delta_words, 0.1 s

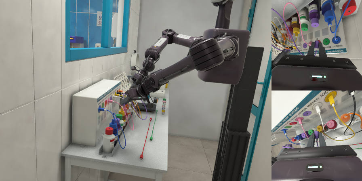R -11 310 1276, -50 84 -21, 38 43 82, 14. L -36 317 1076, -64 62 46, -66 -13 -74, 14. Base. Camera 555, 2 22 97, 100 -8 0

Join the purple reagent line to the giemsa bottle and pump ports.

R left 32 down 11 near 16 tipnear 2 ccw 7 tipleft 3 close 14 L left 19 down 19 away 20 tipaway 7 ccw 4 tipleft 3 close 14 B500500500
